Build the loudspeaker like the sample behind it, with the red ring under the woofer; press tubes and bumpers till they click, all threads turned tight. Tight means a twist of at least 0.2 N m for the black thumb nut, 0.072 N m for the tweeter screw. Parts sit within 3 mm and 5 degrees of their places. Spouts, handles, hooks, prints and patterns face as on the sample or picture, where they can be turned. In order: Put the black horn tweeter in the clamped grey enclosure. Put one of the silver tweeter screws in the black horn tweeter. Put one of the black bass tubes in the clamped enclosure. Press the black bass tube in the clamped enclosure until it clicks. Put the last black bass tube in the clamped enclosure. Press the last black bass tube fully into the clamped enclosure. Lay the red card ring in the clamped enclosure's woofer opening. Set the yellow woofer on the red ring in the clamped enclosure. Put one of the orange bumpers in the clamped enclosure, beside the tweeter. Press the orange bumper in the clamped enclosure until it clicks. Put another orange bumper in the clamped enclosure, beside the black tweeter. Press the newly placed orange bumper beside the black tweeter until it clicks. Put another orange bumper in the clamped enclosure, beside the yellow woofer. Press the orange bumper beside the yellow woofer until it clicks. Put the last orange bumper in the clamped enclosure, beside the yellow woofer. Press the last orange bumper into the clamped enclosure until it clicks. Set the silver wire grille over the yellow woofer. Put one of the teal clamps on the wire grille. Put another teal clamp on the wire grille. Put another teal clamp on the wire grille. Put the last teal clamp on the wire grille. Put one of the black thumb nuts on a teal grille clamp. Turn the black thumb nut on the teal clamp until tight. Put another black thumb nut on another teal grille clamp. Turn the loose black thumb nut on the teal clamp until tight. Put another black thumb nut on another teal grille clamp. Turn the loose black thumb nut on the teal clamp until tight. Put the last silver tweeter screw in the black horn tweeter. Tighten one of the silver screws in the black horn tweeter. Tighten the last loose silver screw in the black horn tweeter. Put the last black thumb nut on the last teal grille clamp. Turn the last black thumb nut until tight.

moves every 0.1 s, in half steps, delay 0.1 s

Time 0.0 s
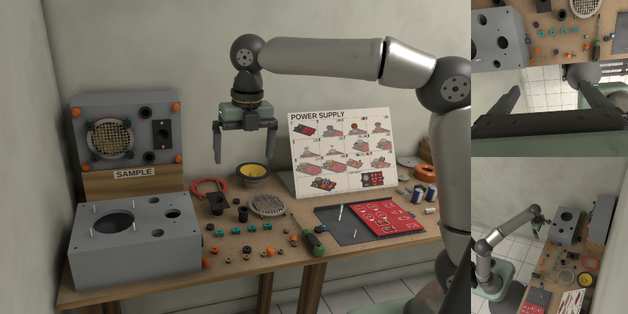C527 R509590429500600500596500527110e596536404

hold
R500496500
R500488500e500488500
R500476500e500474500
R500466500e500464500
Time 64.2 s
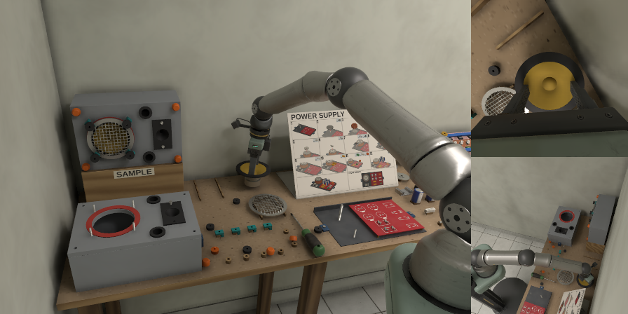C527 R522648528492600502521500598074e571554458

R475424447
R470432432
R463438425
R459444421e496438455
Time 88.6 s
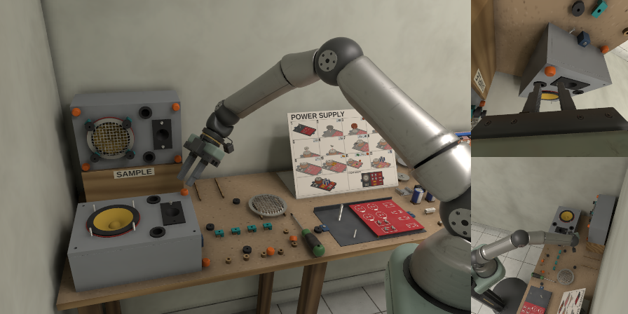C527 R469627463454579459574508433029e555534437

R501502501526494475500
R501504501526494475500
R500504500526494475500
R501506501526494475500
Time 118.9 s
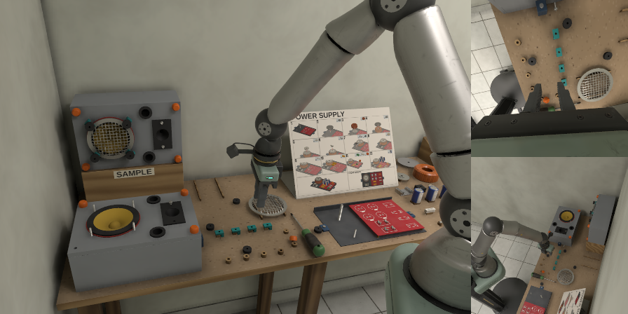C527 R525634451496600506478493597028e573504416

R540520501502464490500
R538520503500464492500
R537522504499464493500
R537522501497464491500
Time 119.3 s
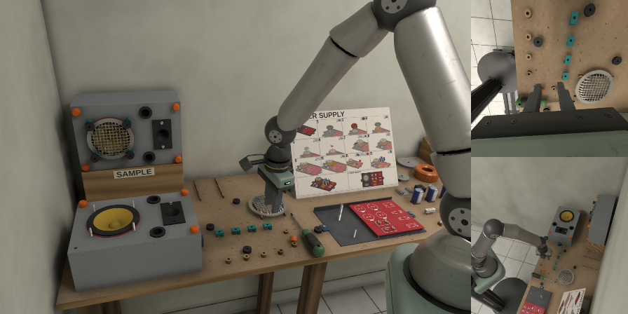C527 R533638451501600506451495587028e575505419

R533520500499466490500
R518512502500480494500
hold
hold
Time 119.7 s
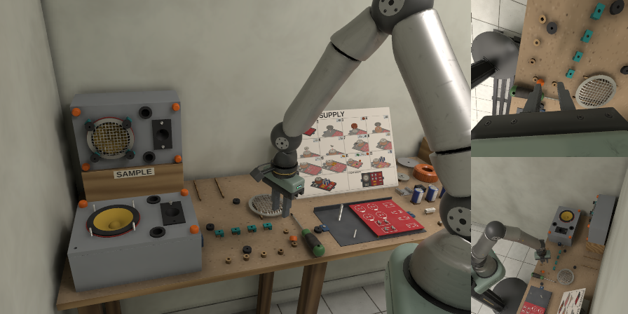C527 R538641451504600506437498578028e575506421

R500500500500500500500
hold
R501502499500498500500
R513510499499484496500
R524518502499470493500
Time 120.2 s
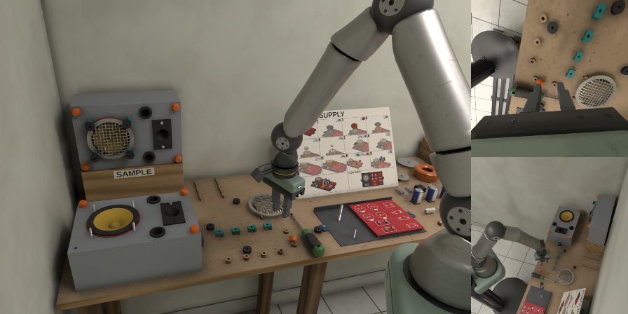C527 R538642451504600506435498576028e576506421

R527522502497466491500
R525522501496464493500
R523522501496464493500
R521524502497464491500
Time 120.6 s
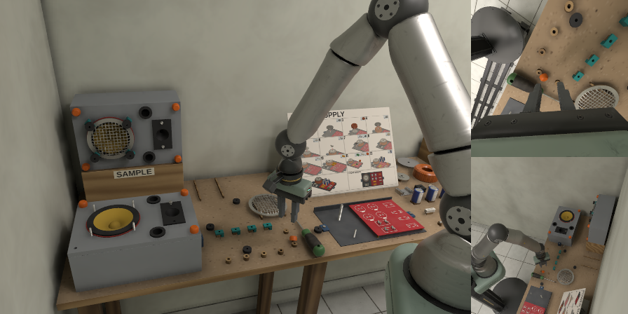C527 R545647452509599505416505553028e576509426

R517524501496466493500
R514522500496470493500
R514528500497476494500
R510534499497486497500
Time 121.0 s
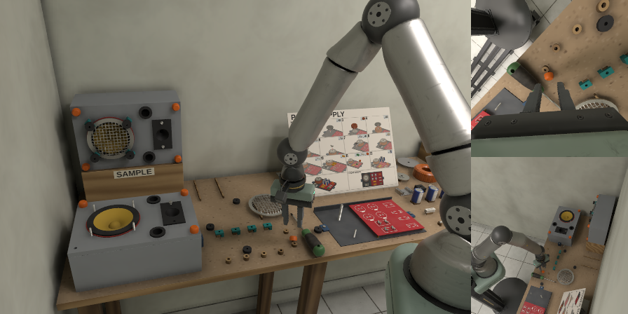C527 R548653452513599505406511532028e574513430

R506530500499494499500
R501522501
R500512500
hold
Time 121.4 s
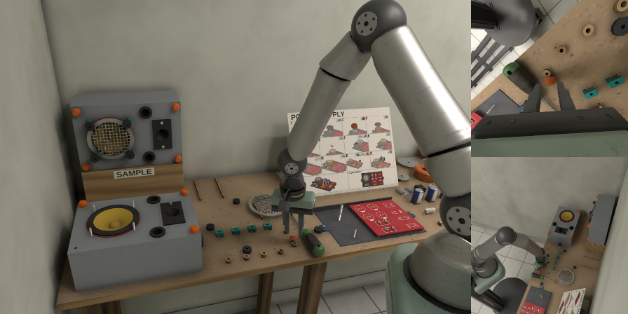C527 R549658452514599505405512529028e571516432

hold
hold
R500508500
R501518499
R501526499
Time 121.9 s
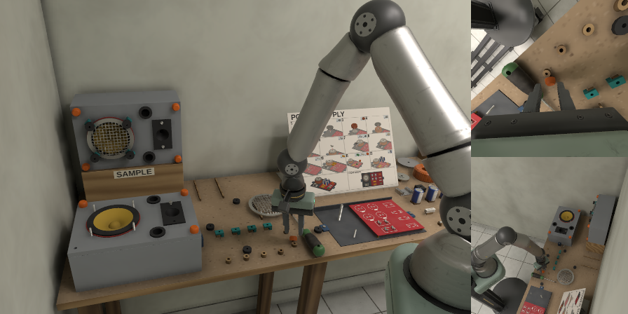C527 R549659452514599505405512530028e569517433

R500528500
R501522501
R501514501
R500508500
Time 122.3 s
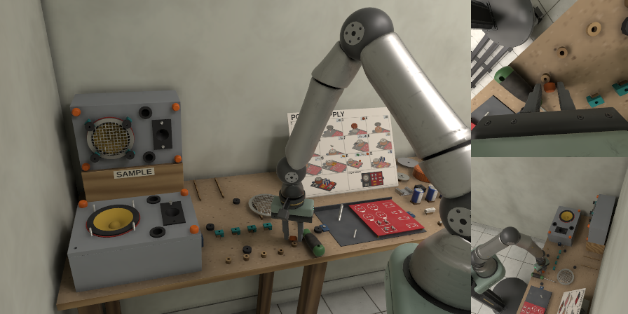C527 R549664452514599505405512530028e566521434

hold
hold
R501500499500502500472
hold
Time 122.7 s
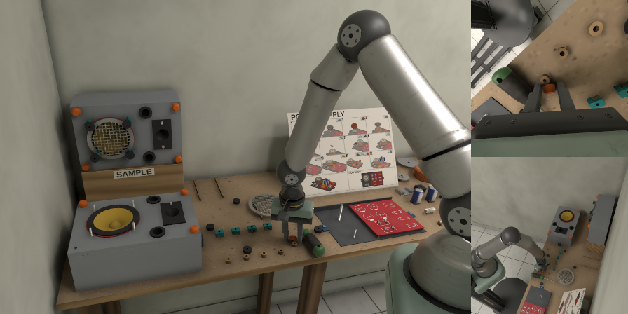C527 R549665452514599505405512530028e566521434

hold
hold
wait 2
R500488500
R497478500500498500500
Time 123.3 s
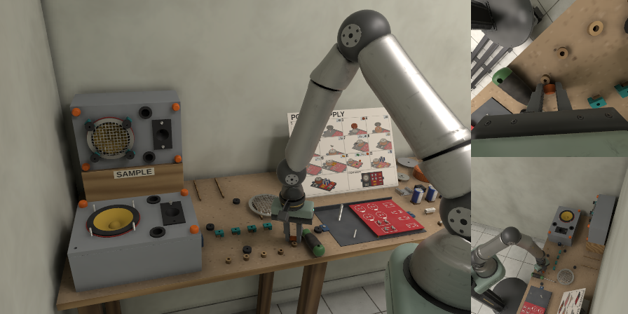C527 R549665452514599505405512530021e566520434

R480474499500496500500
R460476499500494500500
R456494497500494500500
R463514499500496500500
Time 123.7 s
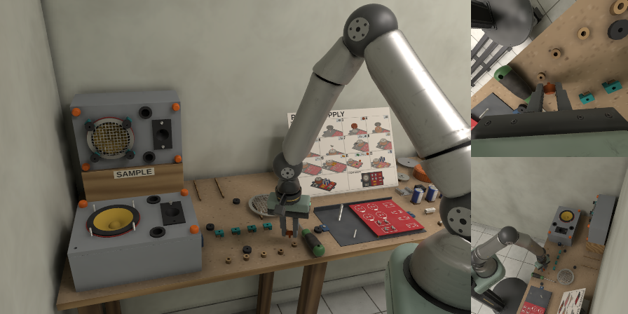C527 R545660452514599505405512528021e568518433

R477522499
R492520500500498500500
R500516500
R499512501
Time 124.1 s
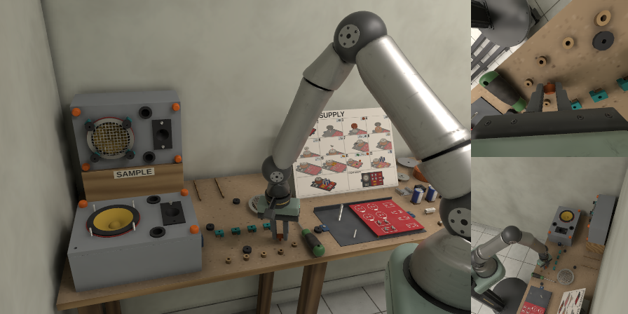C527 R540664451514599506404512525020e563522434

hold
R500502500
hold
hold
R500500500500500500510
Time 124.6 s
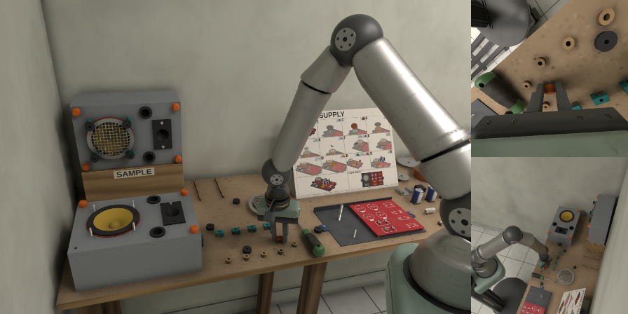C527 R540665451514599506404512525020e562523434

R500500500500500500508
hold
hold
R500496500
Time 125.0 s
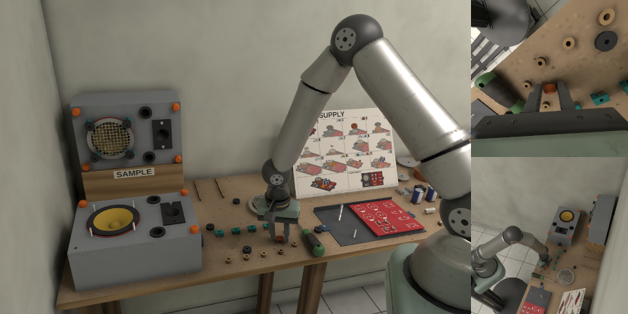C527 R540665451514599506404512525028e563523434

R500486500499500501500
R501472501498500507500
R503458506495500513500
R501462507492498515500
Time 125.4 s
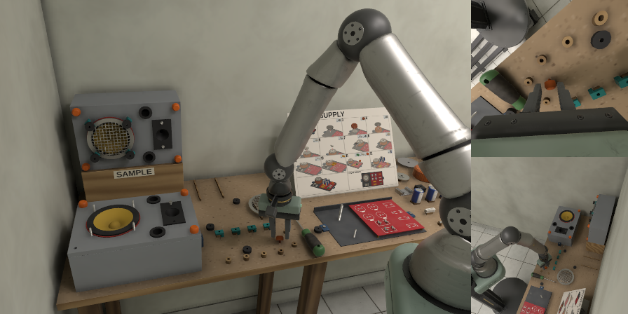C527 R540661452510599505404509525028e566521434

R501480507492498515500
R500498503495500513500
R500506503
R499508501
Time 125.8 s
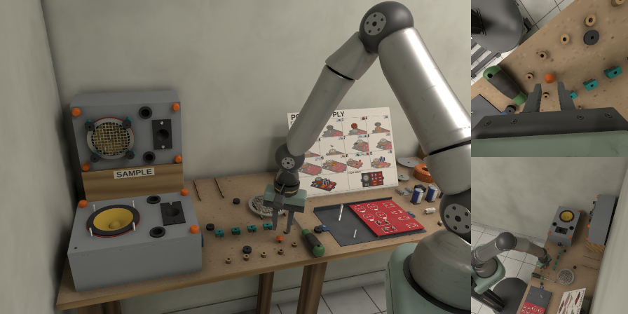C527 R540657453500600500403500524028e577517437

hold
R501502499
hold
hold
R500504500500496500500
